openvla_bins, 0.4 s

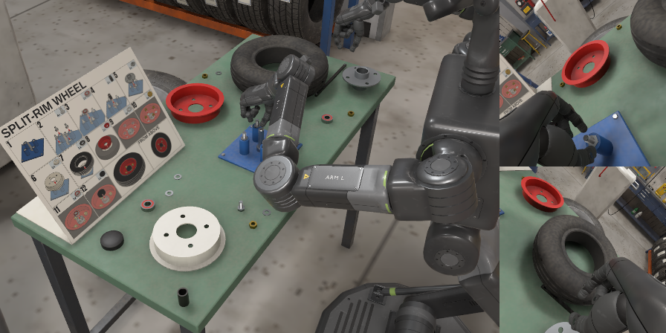R 283 -354 1569, 0 75 66, -92 -26 29, 11, tips 15 28 125, 15 65 125, 6 43 73, -10 40 66, -21 39 60. L 19 -126 1449, -4 73 68, 87 36 -34, 11, tips 15 -29 124, 15 -65 125, 7 -44 71, -10 -40 65, -21 -39 58. Base. Camera 940, 0 -75 -66

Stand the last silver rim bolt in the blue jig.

128 128 128 128 128 128 28 128 128 128 128 128 128 128 128 128 128 128 128 128 128 128 128 121 116 128 128 128 28 128 128 128 128 128 128 128 128 129 128 128 128 128 128 129 128 128 128
